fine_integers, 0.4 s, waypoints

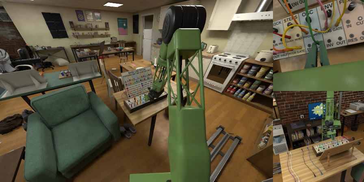R 757 69 871, 51 28 -82, 48 -88 0, 9. Base. Head -2 35. Camera 28 192 1493, 82 -3 -57, -3 -100 0
75680,6917,87055,-27720,-7100,-8800,899,0,0,0,-330,6055

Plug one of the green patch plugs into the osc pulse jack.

75681,6917,86000,-27746,-7101,-8743,0,5,-27,-1,-355,6064
